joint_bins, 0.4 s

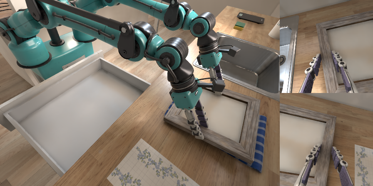R joints -6 64 92 -4 52 7, 932 -99 202, 61 0 -79, 0 -100 0, 38. L joints -3 64 92 -2 52 4, 932 133 203, 61 0 -79, 0 -100 1, 37. Torso joints 78. Camera 875 -398 592, -34 57 -75, 81 58 6

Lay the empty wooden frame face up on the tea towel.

128 130 133 128 128 128 61 128 130 133 128 128 128 1 128
